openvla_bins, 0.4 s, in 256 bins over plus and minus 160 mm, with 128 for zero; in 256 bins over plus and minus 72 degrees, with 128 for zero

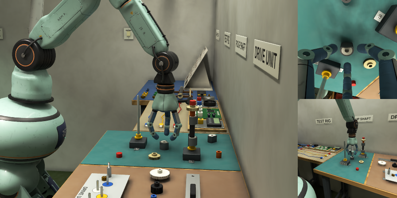R 57 124 1248, 0 98 20, -20 19 -96, 46, tips 0 -31 146, 27 16 147, -27 15 146. Base. Camera 1230, 0 -98 -20

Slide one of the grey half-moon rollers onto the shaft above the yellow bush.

126 141 132 128 126 128 73 128 131 128 125 126 128 131 126 128 128 128 128
